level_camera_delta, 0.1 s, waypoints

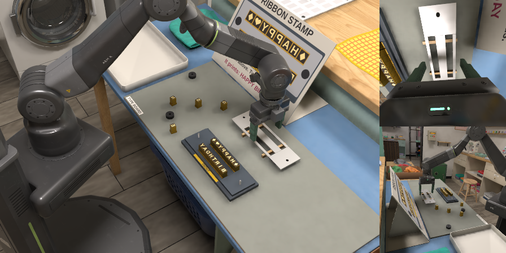R 222 1015 952, 0 100 0, 85 0 53, 87. Base. Camera 1072, -1 72 69, 100 1 0

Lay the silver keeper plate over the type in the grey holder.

R499510500500501501500 B500500500
